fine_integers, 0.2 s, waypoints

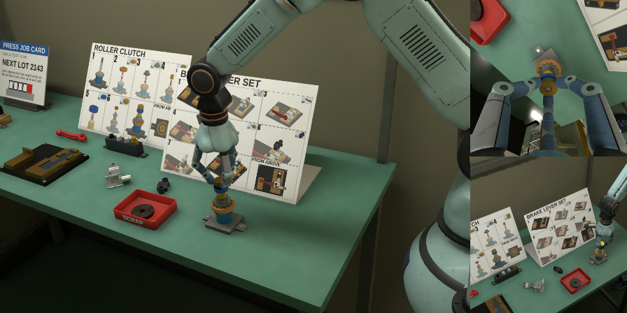R 495 138 129, 0 0 -100, -85 -53 0, 25, tips 0 -21 146, 17 10 146, -18 10 146. Base. Camera -124 800 714, 56 -65 -50, -78 -62 -7
49495,13761,12932,27473,-15232,41,2493,0,-2082,14556,1744,1041,14583,-1789,953,14631,0,0,0

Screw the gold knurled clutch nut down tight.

49499,13756,12936,29105,-11881,40,2873,0,-2334,14556,1991,1149,14585,-2044,1108,14634,-1,5,3
